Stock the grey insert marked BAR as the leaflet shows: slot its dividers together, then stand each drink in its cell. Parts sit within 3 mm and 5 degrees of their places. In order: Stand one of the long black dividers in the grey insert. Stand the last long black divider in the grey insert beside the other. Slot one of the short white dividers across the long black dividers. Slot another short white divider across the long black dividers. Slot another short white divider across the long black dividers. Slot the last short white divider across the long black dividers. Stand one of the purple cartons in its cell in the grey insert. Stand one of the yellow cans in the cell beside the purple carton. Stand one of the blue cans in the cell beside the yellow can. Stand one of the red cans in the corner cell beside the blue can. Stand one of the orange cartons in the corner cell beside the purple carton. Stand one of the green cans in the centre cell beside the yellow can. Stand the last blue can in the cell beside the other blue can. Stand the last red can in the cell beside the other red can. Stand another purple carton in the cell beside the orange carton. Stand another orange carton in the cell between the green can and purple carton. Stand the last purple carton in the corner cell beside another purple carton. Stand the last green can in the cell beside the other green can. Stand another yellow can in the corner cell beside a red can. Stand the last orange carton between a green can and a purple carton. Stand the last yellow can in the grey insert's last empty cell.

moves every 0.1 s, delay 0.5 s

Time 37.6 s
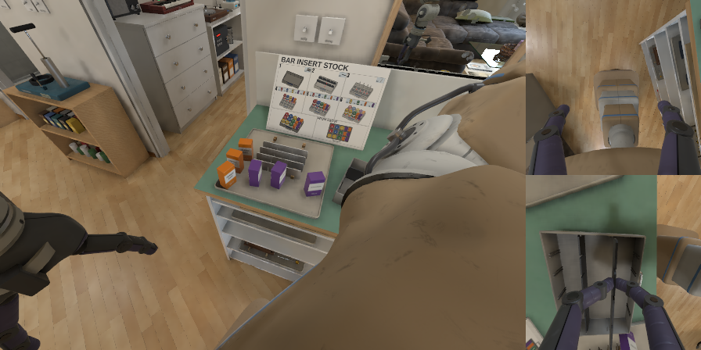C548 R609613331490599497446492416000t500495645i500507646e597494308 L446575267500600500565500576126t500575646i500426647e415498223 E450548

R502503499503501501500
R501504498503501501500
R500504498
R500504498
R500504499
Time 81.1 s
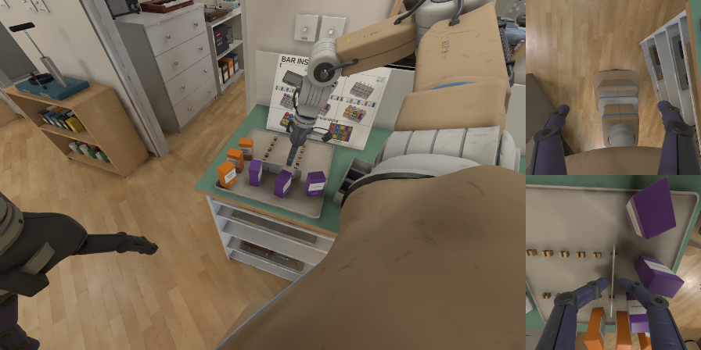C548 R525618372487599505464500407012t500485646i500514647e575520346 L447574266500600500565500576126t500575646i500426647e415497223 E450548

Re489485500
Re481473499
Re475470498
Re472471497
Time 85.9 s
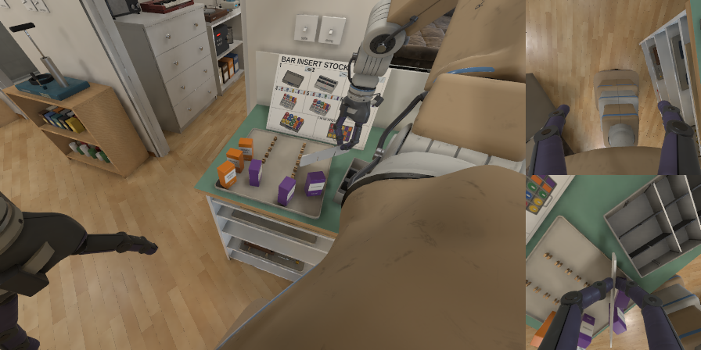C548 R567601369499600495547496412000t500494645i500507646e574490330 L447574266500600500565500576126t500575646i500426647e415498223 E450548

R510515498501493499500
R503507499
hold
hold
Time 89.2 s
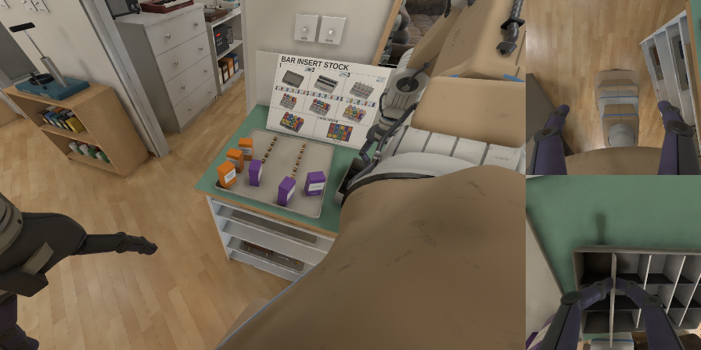C548 R590622367503600492583493445000t500494645i500507646e580505338 L447574266500600500565500576126t500575646i500426647e415498223 E450548

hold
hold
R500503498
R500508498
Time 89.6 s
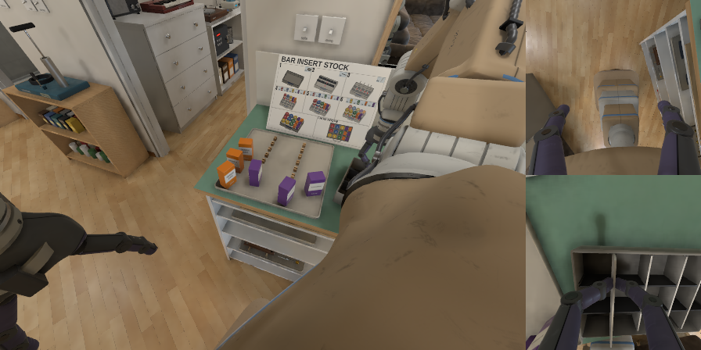C548 R590623367504600492583493445000t500494645i500507646e580506338 L447574266500600500565500576126t500575646i500426647e415498223 E450548

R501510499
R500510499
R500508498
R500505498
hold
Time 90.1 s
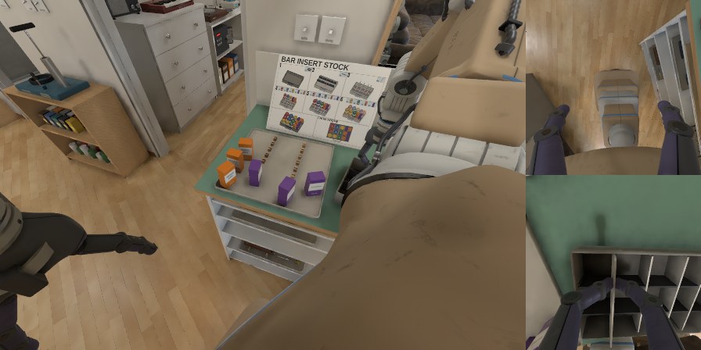C548 R590625367504600492583493445000t500494645i500507646e580508339 L447574266500600500565500576126t500575646i500426647e415498223 E450548

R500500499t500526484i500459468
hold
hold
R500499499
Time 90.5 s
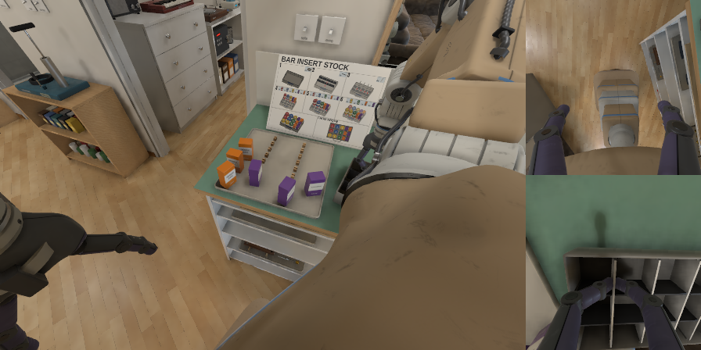C548 R590629367503600492583493445000t500494645i500507646e581511340 L447574266500600500565500576126t500575646i500426647e415498223 E450548

hold
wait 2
Rt500516491i500472483
Rt500503499i500495498
Rt500498500i500501500
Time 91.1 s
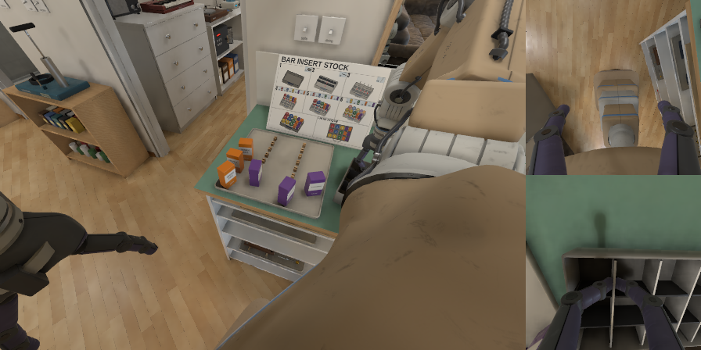C548 R590629367504600492583492445000t500494645i500507646e581511340 L447574266500600500565500576126t500575646i500426647e415498223 E450548

Rt500497500i500503500
Rt500495500i500505500
Rt500493501i500506500
Rt500495501
Ri500502500
hold
R500497498
hold
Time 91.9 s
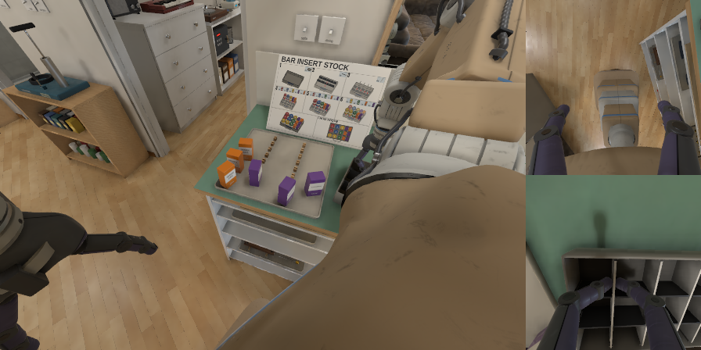C548 R590630367504600492583493445005t500489645i500511646e581511340 L447574266500600500565500576126t500575646i500426647e415498223 E450548

hold
hold
R501497499 L500497498
R501491499e501495500 L500491498e501496503
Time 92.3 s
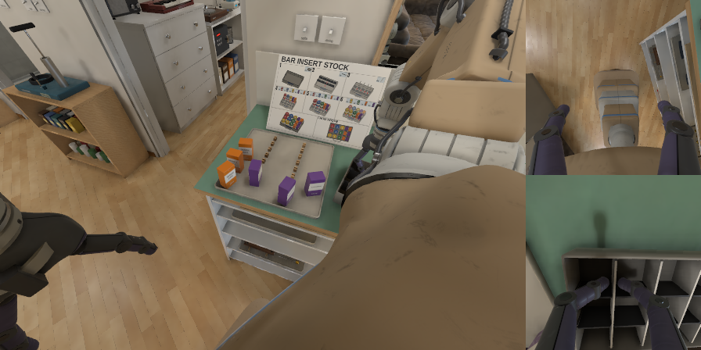C548 R590629367504600492583493445012t500485646i500514646e581511340 L447574266500600500565500576126t500575646i500426647e415498223 E450548

R500482499e502487500 L500483498e500490504
R500477499e503482500 L500478498e501484504
R500477498e503482500 L501478498e502481503
R500480498e503484500 L501481498e502482502
R500488498e502492501 L500489498e502489502
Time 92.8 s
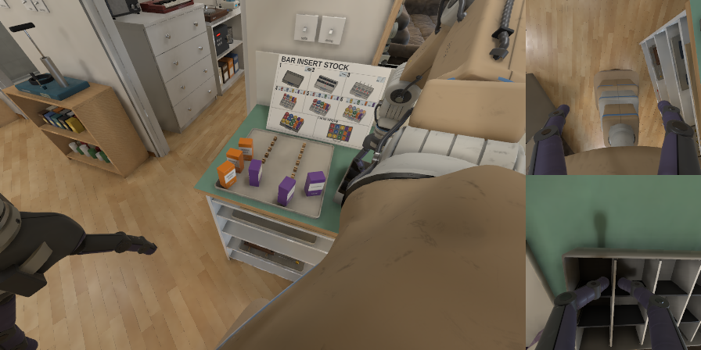C548 R590629367503600492583493445012t500485646i500514646e581511340 L447574266500600500565500576126t500575646i500426647e415498223 E450548

R500495499
hold
hold
hold
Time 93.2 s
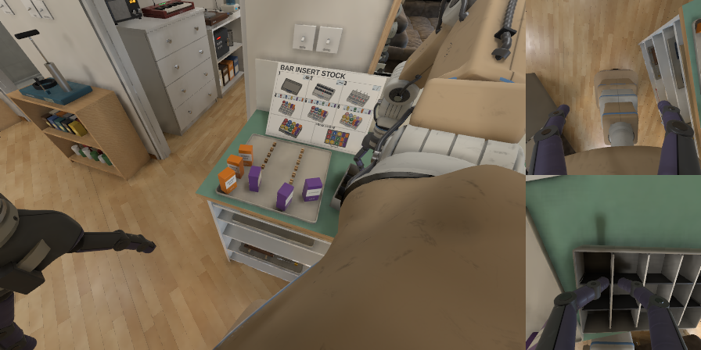C548 R590629368504600492583493445012t500485646i500514646e582511340 L446574267500600500565500576126t500575646i500426647e414499224 E450548

hold
R499490499500501500500t500488500i500512500
R496481502500503500500t500482500i500517500
R486473509501510500500t500485500
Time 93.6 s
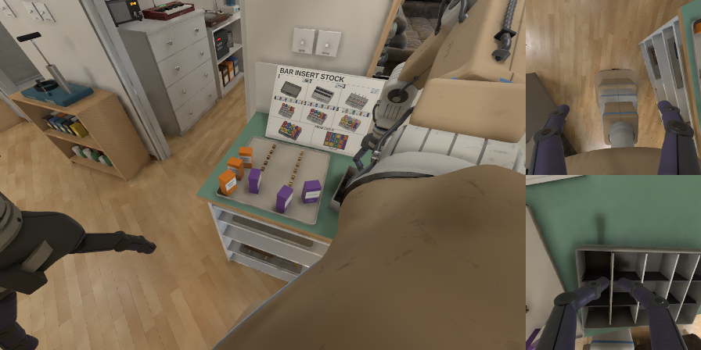C548 R590629368504600492583493445012t500485646i500514646e582512340 L446575267500600500565500576126t500575646i500426647e414500224 E450548

R475470514502518501500
R462475513502524501500
R451483507502528501500
R442491491503529500500
R436496476503529500500
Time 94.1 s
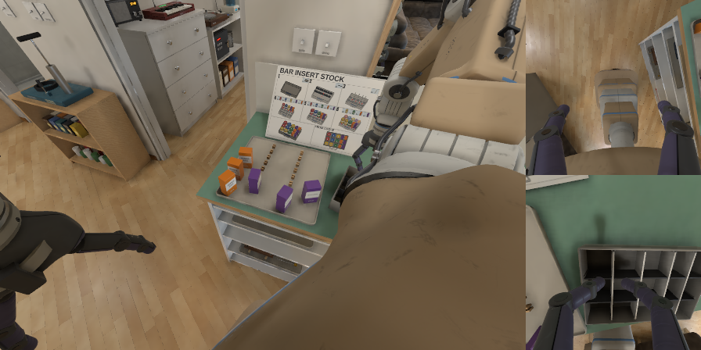C548 R588624369503600492581493442037t500472646i500526647e580507338 L446574267500600500565500576126t500575646i500426647e414499224 E450548

R439500461503528500500
R448503455502525500500e493504507
R464506464501518500500
R480508477501510500500
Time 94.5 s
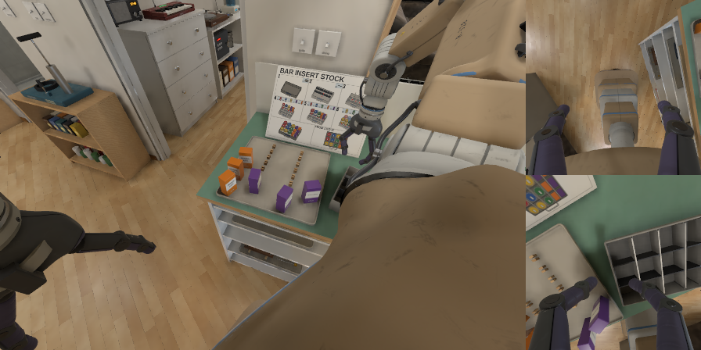C548 R570616374500600495554496416046t500468646i500531647e579504337 L446575267500600500565500576126t500575646i500426647e414499224 E450548

R492505489500505501500
hold
R500499498
hold
